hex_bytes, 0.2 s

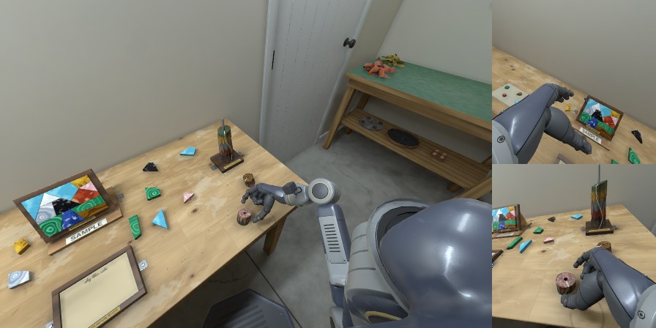R 13 537 287, -63 70 -35, -45 4 89, 42, tips 15 8 124, 15 86 125, 6 44 74, -10 40 66, -21 39 60. L -512 309 76, 12 64 76, 99 0 -15, 96, tips 15 12 123, 21 -106 124, 4 -106 125, -13 -107 122, -28 -104 102. Base. Head -21 48. Camera 1395, 0 74 67, 100 0 0

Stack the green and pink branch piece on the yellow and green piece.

7E98068AB8008008009C18018328008007CB800800800800800800800800800800800800800800800800000800800800800800800800800800800800800800800800800800800800800
